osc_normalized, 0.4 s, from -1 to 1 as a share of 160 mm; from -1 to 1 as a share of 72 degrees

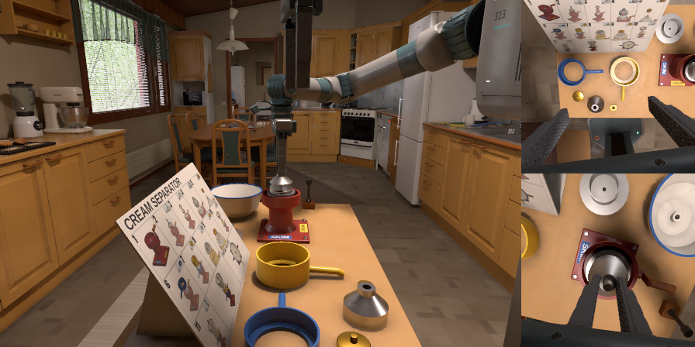R 551 -362 200, 0 0 -100, -1 -100 0, 27. L 565 -9 463, 0 0 -100, 0 -100 0, 128. Base. Camera 674 667 449, -6 -97 -24, -100 6 -1

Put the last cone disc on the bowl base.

[0.005, 0.004, -0.045, 0.000, 0.000, 0.000, 0.99, 0.000, 0.000, 0.000, 0.000, 0.000, 0.000, -1.00, 0.000, 0.000, 0.000]
